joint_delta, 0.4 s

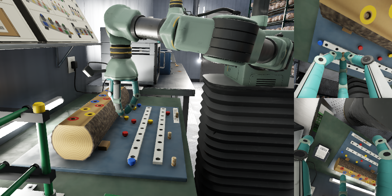R joints 119 31 -72 109 -110 142 123, 362 -123 338, 0 0 -100, 0 100 0, 142, tips 0 -82 147, 71 41 147, -71 41 147. L joints 100 56 -91 88 -126 121 -44, 517 381 137, -1 -1 -100, 81 -58 0, 7, tips 0 11 147, 10 -5 147, -11 -6 147. Torso joints 325. Base. Camera 392 957 331, 9 -96 -26, -100 -10 2

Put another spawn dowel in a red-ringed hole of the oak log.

R500500501501501500501500 L512328481323516483382493t500495498i492504496m507504496 B500500500
